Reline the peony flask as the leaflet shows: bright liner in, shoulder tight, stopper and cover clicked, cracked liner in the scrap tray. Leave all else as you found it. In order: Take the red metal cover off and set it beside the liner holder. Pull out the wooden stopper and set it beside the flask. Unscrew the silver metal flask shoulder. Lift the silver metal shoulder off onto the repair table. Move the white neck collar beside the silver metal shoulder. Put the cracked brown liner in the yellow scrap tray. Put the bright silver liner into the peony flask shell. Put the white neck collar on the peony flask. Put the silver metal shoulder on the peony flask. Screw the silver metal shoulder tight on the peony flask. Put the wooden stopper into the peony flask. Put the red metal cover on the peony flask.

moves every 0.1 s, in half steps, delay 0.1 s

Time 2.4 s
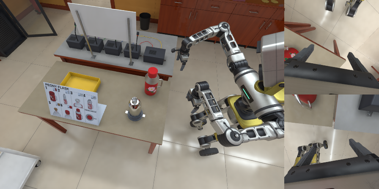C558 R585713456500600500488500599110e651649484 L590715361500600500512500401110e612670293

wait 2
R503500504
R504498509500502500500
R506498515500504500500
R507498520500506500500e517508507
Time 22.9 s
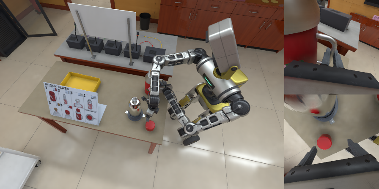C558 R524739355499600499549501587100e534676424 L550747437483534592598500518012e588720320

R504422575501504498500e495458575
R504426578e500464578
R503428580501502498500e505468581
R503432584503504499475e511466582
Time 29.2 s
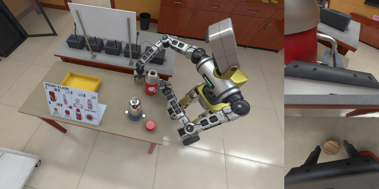C558 R502768453499600500600501502075e555682492 L550747437483534592598500519012e588721320

hold
hold
R500488500
R500476500
R502454501
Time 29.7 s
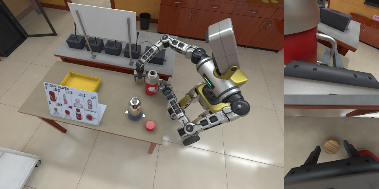C558 R502766453499600500600501502075e555682492 L550747437483534592598500518012e588721320

R504434500500502500515
R513416501
R524408502500504500500
R537406500
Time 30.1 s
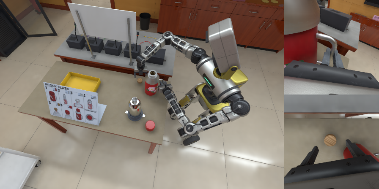C558 R504751453499600500600501501090e558678496 L550747437483534592598500518012e588721320

R548410497499504497500
R554414489499504497500
R556418481501504498500
R555420471501504498500
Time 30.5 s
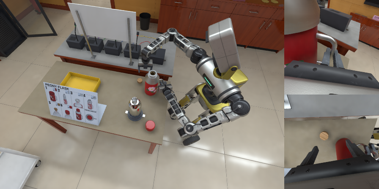C558 R515731452499600500600501498090e566674502 L550747437483534592598500518012e588720320

R552424460501504498500
R545428447498504499500e484480487
R536432435498504499500e471474479
R525442431501504498500
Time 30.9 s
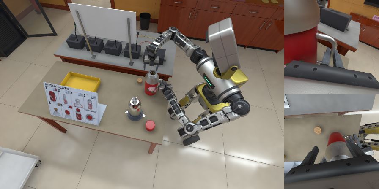C558 R525715442499600500600501495090e566671502 L550747437483534592598500518012e588720320

R514456434501504498500
R503470445
R498484458
R497508473
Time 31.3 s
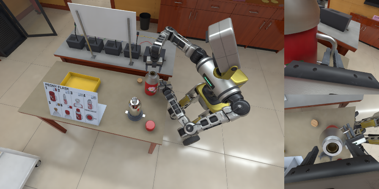C558 R528706429500600500600500493090e557666495 L550747437483534592598500518012e588720320

R499528490
R500532500
R499524502
R500512500
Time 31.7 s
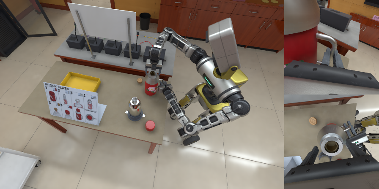C558 R527711427500600500600500493090e555667493 L550747437483534592598500518012e588720320

hold
R500500500500502500500
R500500500500502500460
hold
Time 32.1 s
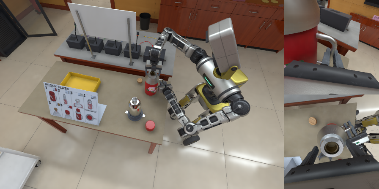C558 R527712427500600500600500492090e555668493 L550747437483534592598500518012e588720320

hold
hold
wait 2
R500500500500456500500
R500500500500412500500
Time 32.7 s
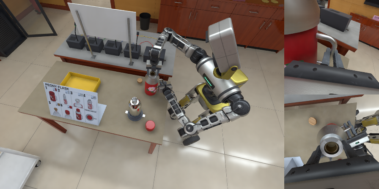C558 R527712427500600500600500492065e555668493 L550747437483534592598500518012e588720320

R500500500500392500500e502496501
R500500500500392500500
R500500500500394500500
R500500500500396500500
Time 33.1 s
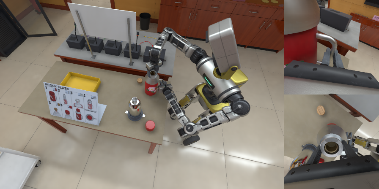C558 R527712427500600500581500559065e555667493 L550747437483534592598500519012e588720320

R500500500500396500500
R500500500500394500500
R500500500500394500500
R500500500500396500500e502494501
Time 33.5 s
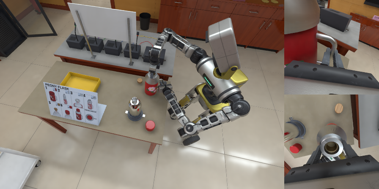C558 R527712427500600500516500599065e555669493 L550747437483534592598500518012e588720320

R500500500500396500500
R501500503502396501500
R501500503502396501500
R499500502502396501500
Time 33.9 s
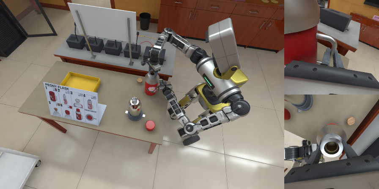C558 R527712427500600499442500581065e555668493 L550747437483534592598500518012e588720320

R499500502502396501500
R499500502502396501500
R499500502502394501500e500498500
R499500502502394501500
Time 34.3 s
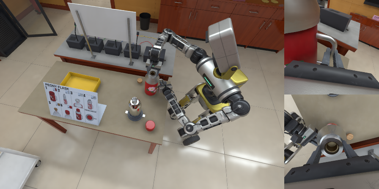C558 R527712427500600499402500517065e555670493 L550747437483534592598500518012e587720320

R499500502502396501500
R499500502502396501500
R499500502502396501500
R499500502500396500500e503498504
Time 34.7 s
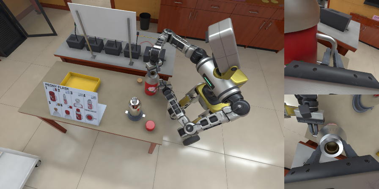C558 R527711427501600500418500443065e555670493 L550747437483534593598500518012e587720320

R499500502499396502500
R499500502499396502500
R497500501500396500500
R497500501500396500500
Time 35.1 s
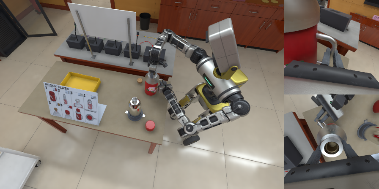C558 R527711427500600500482500402065e555670493 L550747437483534592598500518012e587720320

R500500500499396502500e502500501
R500500500499398502500
R498500499500412500500
R497500501500432500515
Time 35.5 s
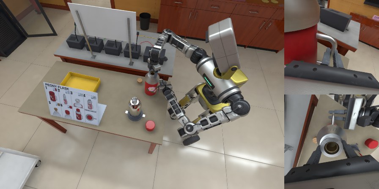C558 R527711427500600500556500417065e554670492 L550747437483534593598500518012e588720320

R498500499500462500500
R500500500
R500500500500498500500
R502500501500506500500
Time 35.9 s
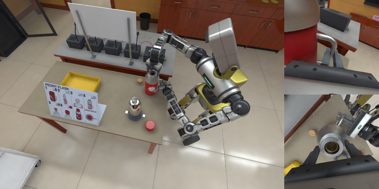C558 R527711427500600500579500439080e554671492 L550747437483534593598500518012e588720320

R500500500500542500500
R500500500500582500500e502492501
R500500500499600502500
R500498500499602502500
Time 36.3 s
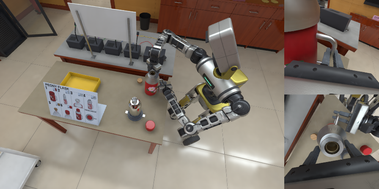C558 R527711427500600500557500418080e554670492 L550747437483534593598500518012e588720320

R500500500500602500500
R501500498500602500500
R501500498500602500500
R500500500500602500500e502492501
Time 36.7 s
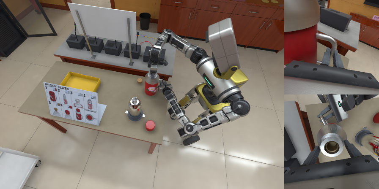C558 R527711427500600500484500401080e554670493 L550747437483534593598500518012e588720320

R500500500500602500500
R500500500500602500500
R500500500500600500500
R500500500500600500500
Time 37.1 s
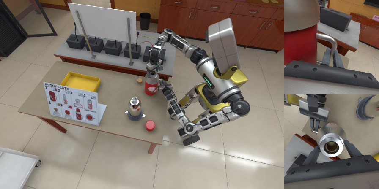C558 R527711427500600500420500440080e555669493 L550747437483534593598500518012e588720320

R500500500500602500500
R500500500500602500500e502492501
R500500500500602500500
R500498500500602500500
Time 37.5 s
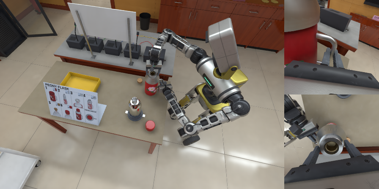C558 R527711427500600500401500511080e555669493 L550747437483534593598500518012e588720320

R500500500500602500500
R500500500499600502500
R500500500499586502500
R500500500500566500500
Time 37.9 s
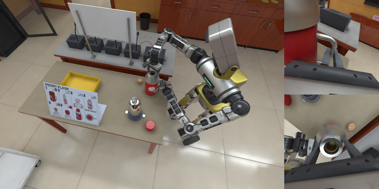C558 R527711427500600500436500577080e555669493 L550747437483534593598500518012e588720320

R500500500500536500500
hold
hold
R500500500500500500470
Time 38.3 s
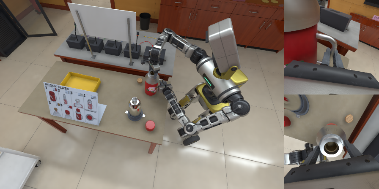C558 R527711427499600500462500593080e555669493 L550747437483534593598500518012e588720320

hold
hold
hold
R502500501500492500500
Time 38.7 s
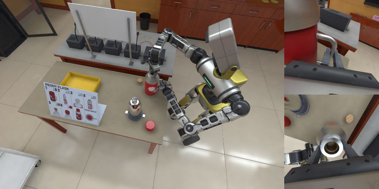C558 R527711427500600500462500593066e555669493 L550747437483534593598500518012e588720320

R502500501500458500500e502496501
R500500500501420498500
R500500500501402498500
R501500503501398498500
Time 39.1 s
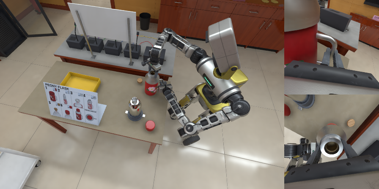C558 R527711427500600500436500577066e555669493 L550747437483534593598500518012e588720320

R501500503500398500500e502500501
R499500502501398498500
R500500500503398499500
R500500500503398499500
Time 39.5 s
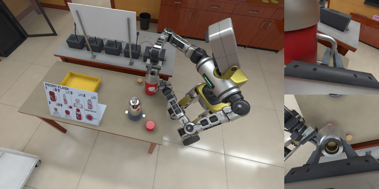C558 R527711427500600499401500512066e555669493 L550747437483534592598500518012e588720320

R499500502502398501500e500500500
R499500502500398500500
R499500502502398501500
R499500502502398501500
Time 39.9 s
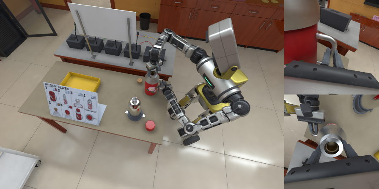C558 R527711427500600499420499440066e555670493 L550747437483534593598500518012e588720320

R499500502502398501500e499496497
R499500502502398501500
R497500501502398501500
R497500501502398501500
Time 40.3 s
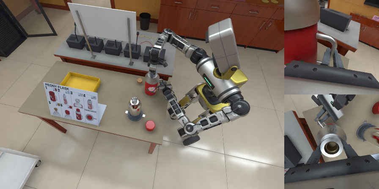C558 R528711427500600499484499401066e555670493 L550747437483534593598500518012e588721320

R497500501502398501500
R499500502502400501500e500498500
R497500501502414501500
R497500501502434501500
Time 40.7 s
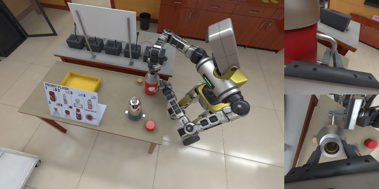C558 R527711427501600499556499417066e555670493 L550747437483534593598500518012e588721320

R498500499502462501500
hold
hold
R497500501501500503514
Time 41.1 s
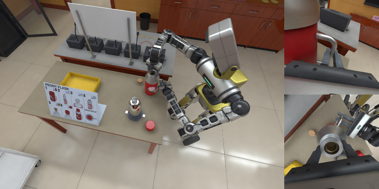C558 R527711427501600500579499439066e554671492 L550747437483534593598500518012e588721320

hold
hold
R501500498
R503500499500508500500
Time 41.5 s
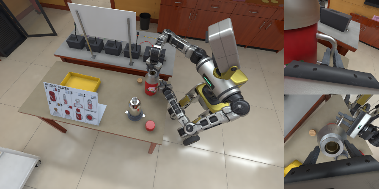C558 R527711427500600500579500439080e554671493 L550747437483534593598500518012e588721320

R500500500500544500500
R500500500500582500500
R500500500500602500500
R500500500500606500500e502490501
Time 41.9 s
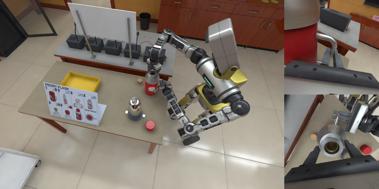C558 R527711427500600500556500417080e554671492 L550747437483534593598500518012e588721320

R500500500500606500500
R500500500500606500500
R500500500500606500500
R500500500500606500500
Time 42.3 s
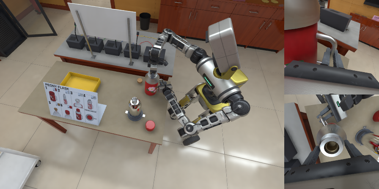C558 R527711427500600500480500402080e555670493 L550747437483534593598500518012e588720320

R500500500500604500500
R500500500500604500500
R500500500500606500500e502492501
R500500500500606500500
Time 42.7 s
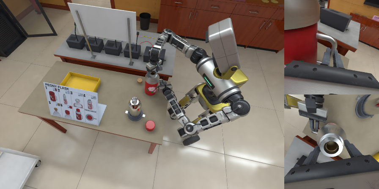C558 R527711427500600500417500445080e554670492 L550747437483534593598500518012e588720320

R502500501500606500500
R502500501500606500500
R500500500500606500500
R500500500500604500500
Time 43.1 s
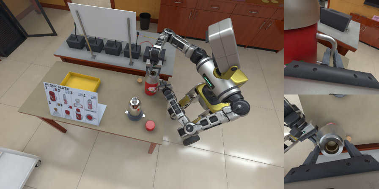C558 R527711427500600500402500521080e555669493 L550747437483534593598500518012e588720320

R500500500500604500500e502492501
R500500500500606500500
R500500500500606500500
R501500498500602500500
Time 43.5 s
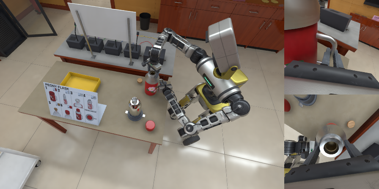C558 R527711427500600500446500584080e555668493 L550747437483534593598500518012e588720320

R501500498499588502500
R500500500499568502500
R500500500500538500500
hold
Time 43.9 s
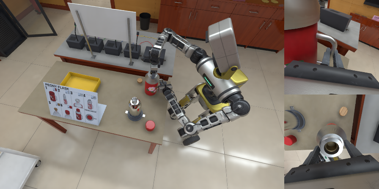C558 R527711427500600500508500600080e555668493 L550747437483534593598500518012e588720320

R500500500500502500500
R500500500500500500470
hold
hold
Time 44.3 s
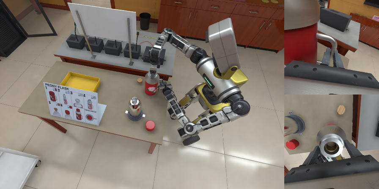C558 R527711427500600500514500599075e555668493 L550747437483534593598500518012e588720320

hold
R500500500500492500500
R500498500500458500500e502494501
R500498500500420500500
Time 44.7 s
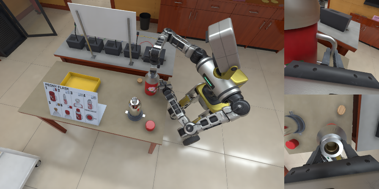C558 R527711427500600500512500599066e555668493 L550747437483534593598500518012e588720320

R500498500500400500500
R500498500500396500500
R500498500500398500500
R499498502500398500500
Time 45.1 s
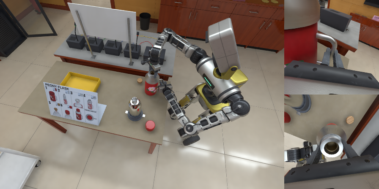C558 R527711427500600500447500585066e555669493 L550747437483534593598500518012e588721320

R499498502500396500500e502496501
R499498502501396498500
R502496501502398501500
R502496501502398501500
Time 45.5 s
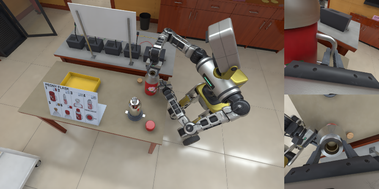C558 R527711427500600499403500524066e555669493 L550747437483534592598500518012e587720320

R500494500502398501500
R499494502503396499500
R499494502502396501500e499492497
R500494500502398501500
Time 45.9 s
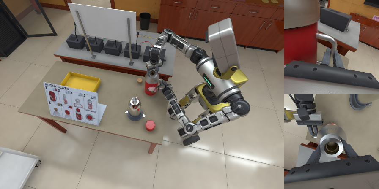C558 R527711427500600499413500450066e555670493 L550747437483534593598500518012e587720320

R500494500502398501500
R500494500502396501500
R499492502502396501500
R500492500502400501500
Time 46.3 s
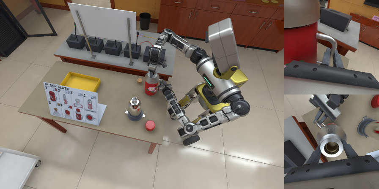C558 R527711427500600499473499404066e555670493 L550747437483534593598500518012e587720320

R500494500502414501500
R500496500502434501500
R499500502500464500500
R500500500500488500500
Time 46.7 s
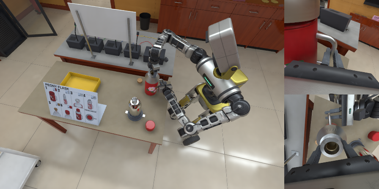C558 R527710427500600500535500406066e554670492 L550747437483534593598500518012e588720320

hold
hold
R500492500
R500480500e499486497
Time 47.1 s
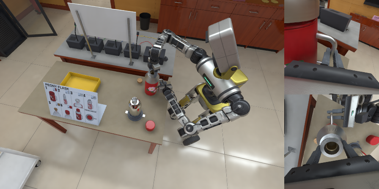C558 R527710427500600500540500408066e554670492 L550747437483534593598500518012e588720320

R500460500
R500444500
R500438500
R500440500
